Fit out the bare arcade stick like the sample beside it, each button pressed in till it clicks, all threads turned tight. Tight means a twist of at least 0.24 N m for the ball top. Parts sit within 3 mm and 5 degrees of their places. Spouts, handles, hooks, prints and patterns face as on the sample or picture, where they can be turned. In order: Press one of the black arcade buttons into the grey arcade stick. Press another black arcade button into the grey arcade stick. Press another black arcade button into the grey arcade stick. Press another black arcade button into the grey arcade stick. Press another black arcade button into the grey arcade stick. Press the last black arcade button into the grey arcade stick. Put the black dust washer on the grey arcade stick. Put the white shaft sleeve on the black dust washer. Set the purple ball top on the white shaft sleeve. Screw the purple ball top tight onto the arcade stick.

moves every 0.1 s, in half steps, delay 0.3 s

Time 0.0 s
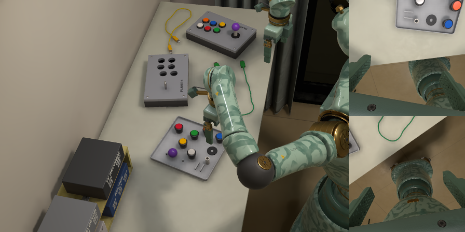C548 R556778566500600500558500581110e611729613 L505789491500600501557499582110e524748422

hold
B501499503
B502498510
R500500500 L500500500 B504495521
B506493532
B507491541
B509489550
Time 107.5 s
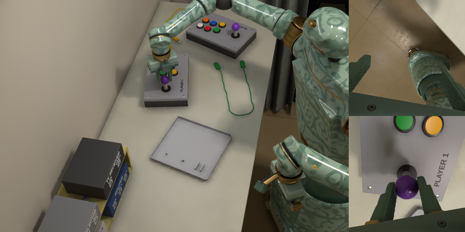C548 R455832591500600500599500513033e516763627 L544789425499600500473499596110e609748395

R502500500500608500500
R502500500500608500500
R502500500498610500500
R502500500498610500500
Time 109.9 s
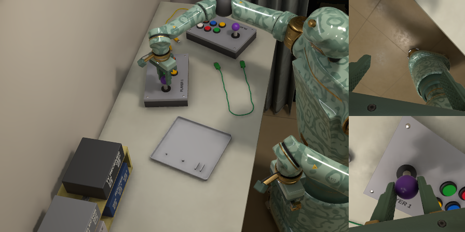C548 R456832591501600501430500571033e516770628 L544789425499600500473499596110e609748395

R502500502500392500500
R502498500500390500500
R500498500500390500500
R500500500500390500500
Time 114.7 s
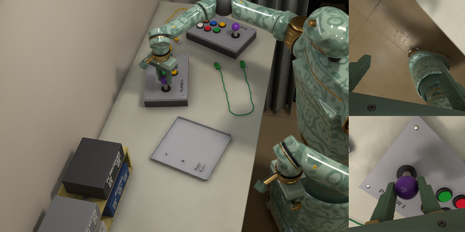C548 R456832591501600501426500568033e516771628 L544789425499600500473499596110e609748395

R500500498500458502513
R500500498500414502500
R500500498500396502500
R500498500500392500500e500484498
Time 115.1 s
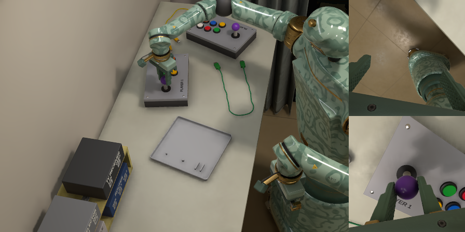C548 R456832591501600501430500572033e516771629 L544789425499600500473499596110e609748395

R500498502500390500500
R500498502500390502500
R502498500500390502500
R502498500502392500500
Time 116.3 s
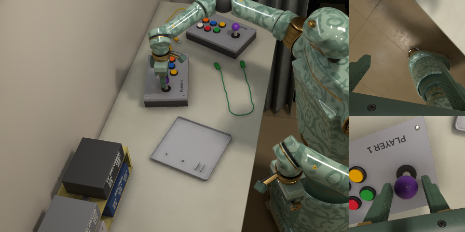C548 R455832591500600500509500400046e516766628 L544789425499600500473499596110e609748395

R502498500500392500500
R502500500500392500500
R500498502500390502500
R500498502500390502500
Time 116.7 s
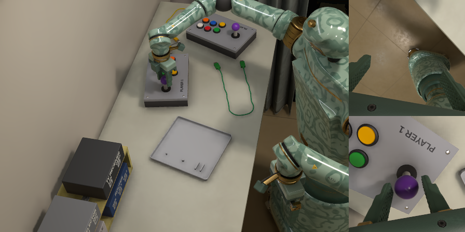C548 R455832591500600500573500432046e516764627 L544789425499600500473499596110e609748395

R502498500500392500500
R502498500500392500500
R502500500500396500500
R502500500502414500477
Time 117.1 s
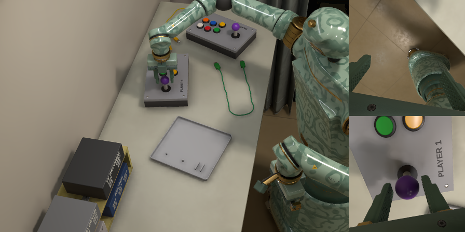C548 R455832591500600500598500519046e516763627 L544789425499600500473499596110e609748395

R500500500500484500500
R500498500500558500500
R500498500500596500500e502496500
R500498500500608500500
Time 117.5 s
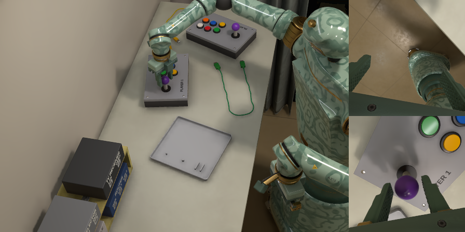C548 R456832591500600501566499575034e516763627 L544789425499600500473499596110e609748395

R500498500500610500500
R500498500500610500500
R500498500498610500500
R502498500498610500500
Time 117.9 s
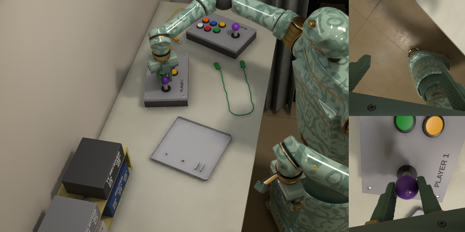C548 R455832591500600501599500513033e516763627 L544789425499600500473499596110e609748395

R502498500498610500500
R502498500498610500500
R502498500498610500500
R502498500498608500500
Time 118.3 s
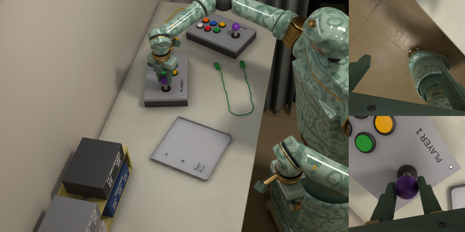C548 R455832591500600501582500443033e516764627 L544789425499600500473499596110e609748395

R502498498498610500500
R502498500500478500500
hold
hold
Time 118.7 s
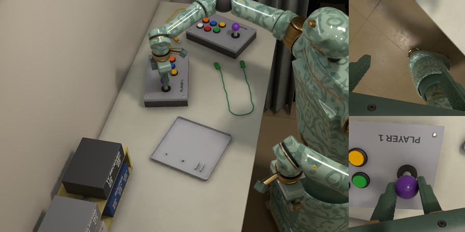C548 R455832591500600501504501400033e516766628 L544789425499600500473499596110e609748395

hold
hold
R502498500500510500500
R502498500500520500500
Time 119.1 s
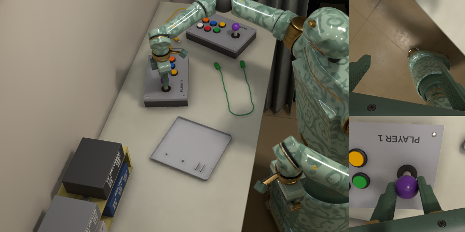C548 R455832591500600501523501403033e516766628 L544789425499600500473499596110e609748395

R502498500500518500500
R502498500500510500500
hold
hold
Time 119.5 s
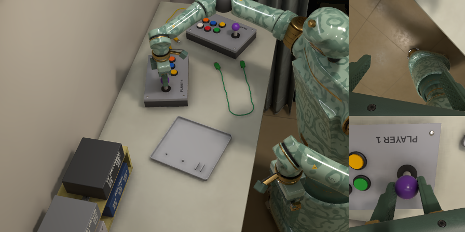C548 R455832591500600501515501401033e516766628 L544789425499600500473499596110e609748395

hold
R502498500500502500513
hold
hold
hold
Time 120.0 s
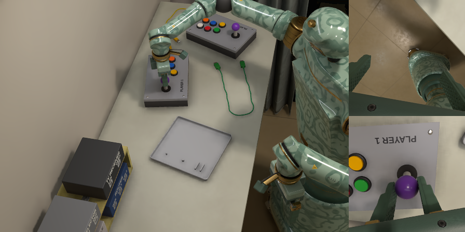C548 R455832591500600501514501401036e516766628 L544789425499600500473499596110e609748395

R500496500
R502478500
R504456501500500500523
R512432498
R523418491
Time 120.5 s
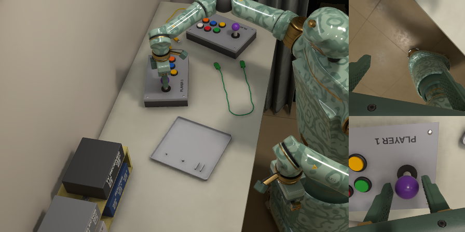C548 R455832591500600501513501401046e516766628 L544789425499600500473499596110e609748395

R545422482
R562436476
R553454479
R538470487
